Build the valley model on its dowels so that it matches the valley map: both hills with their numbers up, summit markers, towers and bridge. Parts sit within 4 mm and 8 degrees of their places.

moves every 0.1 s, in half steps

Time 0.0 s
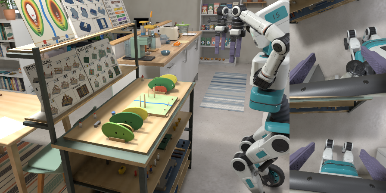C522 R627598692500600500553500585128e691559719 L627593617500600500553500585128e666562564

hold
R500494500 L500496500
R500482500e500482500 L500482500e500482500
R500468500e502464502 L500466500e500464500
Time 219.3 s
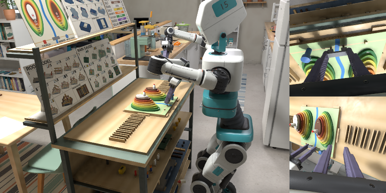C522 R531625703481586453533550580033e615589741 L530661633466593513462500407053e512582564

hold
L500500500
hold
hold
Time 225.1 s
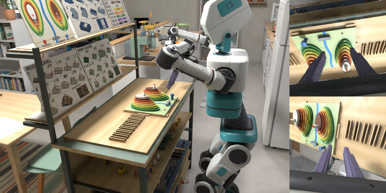C522 R537624702481586453533550580033e620589739 L533629616464592514463500407068e522568541

hold
hold
hold
hold
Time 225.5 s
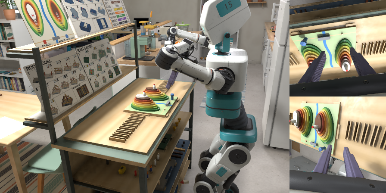C522 R536625702481586453533550580033e620589739 L532629617465593514463500407068e521568541

hold
hold
hold
hold
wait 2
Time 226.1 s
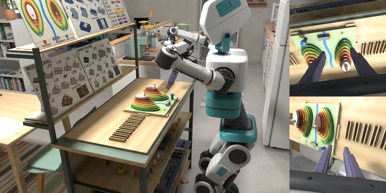C522 R536625702481586453533550580033e620589739 L532629617465593514463500407068e521568541

B499500500
B492500500
B479500500
B466500500
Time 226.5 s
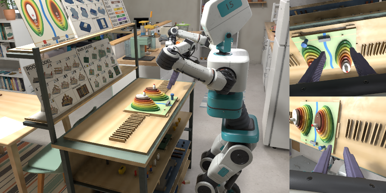C522 R539625701482586453533550580033e624589738 L535630616465593514463500407068e525568539

B456500500
B448500500
B442500500
B439500500
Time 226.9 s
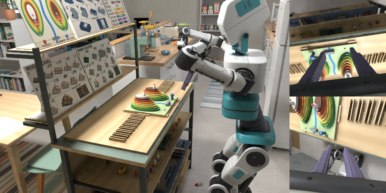C522 R561625693481586453533550580033e645589731 L557629608465593514463500407068e547568532

B439500500
B441500500
B446500500
B454500500
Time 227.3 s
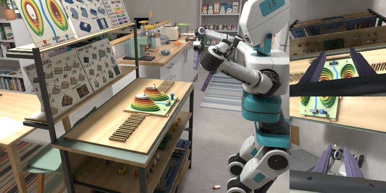C522 R587624685481586453533550580033e670590722 L583629600464592514463500407068e572568524

B464500500
B476500500
B488500500
hold
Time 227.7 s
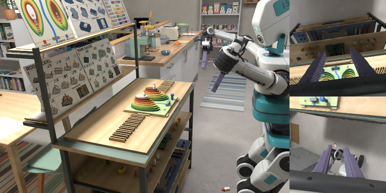C522 R598624681481586453533550580033e682590719 L594629596464592514463500407068e583568520

hold
hold
hold
hold
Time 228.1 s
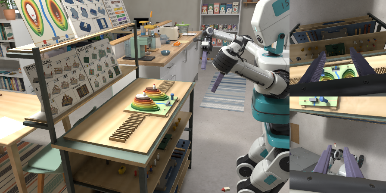C522 R597625681481586453533550580033e681589719 L594629596465593514463500407068e583568520

hold
L500502500
L501516496501498496500
L503536492499496494500
L504566487498494487500
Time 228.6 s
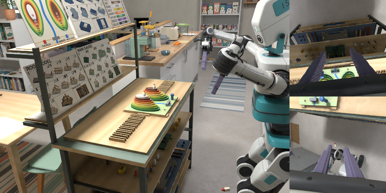C522 R598625681481586453533550580033e681589719 L594633595467593513465501406068e582570520

L505594483497492481500
L506610477498488479500
L509618475498488477474
L510620475498488475500e488572477
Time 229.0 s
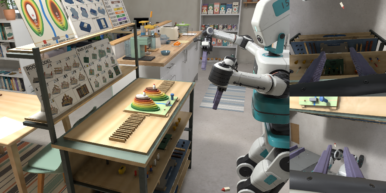C522 R598625681481586453533550580033e681589719 L595657591481598509473504404068e577585516

L508620477498486475500e492570476
L508620477498486477500
L509620475498488477500
L507620475498488475500
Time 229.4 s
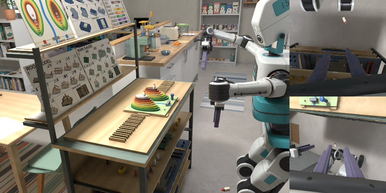C522 R598625681481586453533550580033e682589719 L597684585499600506484506402042e576602511

L507620475498488475500
L509620475498486477500e511564486
L508620477498486477500e511560494
L508620477498488477500
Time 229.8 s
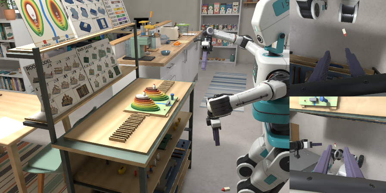C522 R598625681481586453533550580033e682589719 L599712580518598504495505400042e578617508

L509620475498488477500
L509620475498486477500
L508620477498486477500
L506620477498488477500
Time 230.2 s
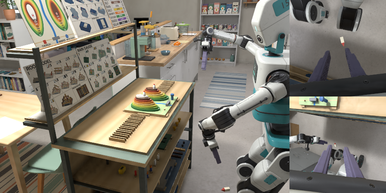C522 R598625681481586453533550580033e682589719 L601739574536593505506503400042e583633510

L508616477498488479500
L511608482499490484500
L515596486498492489500
L519578493499494496500
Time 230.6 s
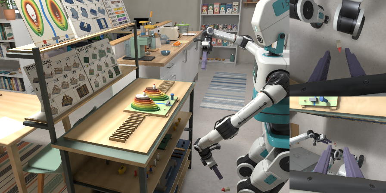C522 R598625681481586453533550580033e681589719 L604763570549587506514500401042e591650518

L522560500500498498500
L518542501
L512526502
L504514501
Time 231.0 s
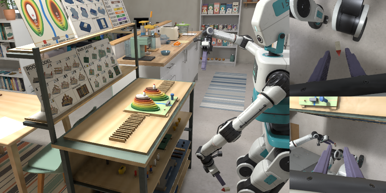C522 R598625681481586453533550580033e681589719 L609773570550586507514500401042e597657523

hold
L500500500
hold
hold
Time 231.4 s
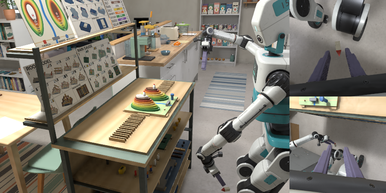C522 R598625681481586453533550580033e681589719 L609774570550586507514500401042e597657524

hold
hold
L498500500
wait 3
L506508501499500504494
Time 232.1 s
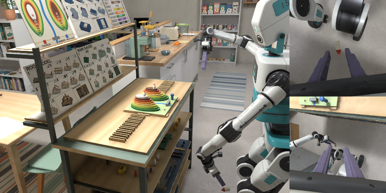C522 R598625681481586453533550580033e681589719 L608774570550586507514500401042e597657524

L514518502498500510500
L520526502498500514500
L524532502497498516500
L526534503499498518500
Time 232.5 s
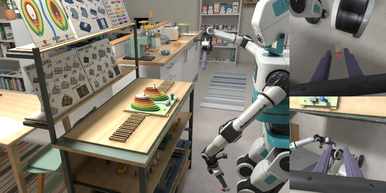C522 R598625681481586453533550580033e681589719 L613779571541591506515499401036e598658523

L524532504499500516500
L518526503498500510500
L512522502
L508520501
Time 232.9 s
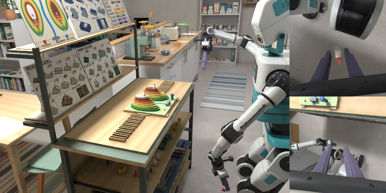C522 R598625681481586453533550580033e681589719 L617786572534594505515500401036e601661526

L506518501
L504514501
L504508501
L500504500
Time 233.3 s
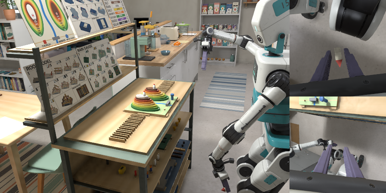C522 R598625681481586453533550580033e681589719 L618789572534594505515500401036e603663527

hold
hold
hold
L500500498500500502464
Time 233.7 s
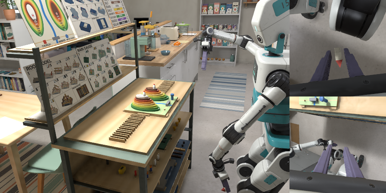C522 R598625681481586453533550580033e681589719 L618789572534594505515500401036e603663527

hold
hold
hold
hold
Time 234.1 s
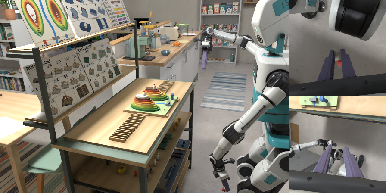C522 R598625681481586453533550580033e681589719 L618789572533594505515500401017e603663527

hold
L500494500
L500486500
L500474500
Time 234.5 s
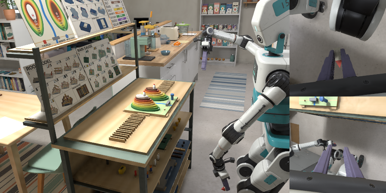C522 R598625681481586453533550580033e681589719 L618787572533594505515500401017e602662526

L502464500e470472485
L500462500
L500470500500500498500
L500482498
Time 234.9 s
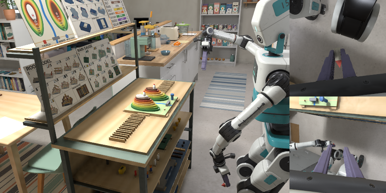C522 R598625681481586453533550580033e681589719 L618779572533594505515500401017e596656523

L502492500
hold
hold
hold
L496488501504506499500
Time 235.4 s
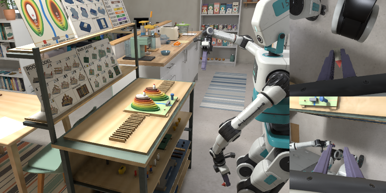C522 R598625681481586453533550580033e681589719 L618779572533594505515500401017e596656522

L493472505512512500500
L486448508520520502500
L484428511528528501500
L479414513535534500500
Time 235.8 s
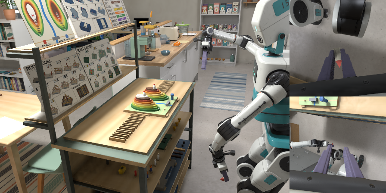C522 R598625681481586453533550580033e681589719 L615768573534593514500515401017e591649514

L479408515538538501500
R501502496 L479406515538538503500
R500502490 L479404515540536505500
R498506477 L479404515539536507500
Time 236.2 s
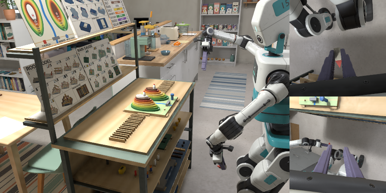C522 R598625680481586453533550580033e681590719 L610747576537588530472541413017e589638499

R498510465 L479406515539536509500e506458446
R500512457 L477406516541534511500e509460449
R499514451 L477404516540534513500
R497514449 L479404515540532515500
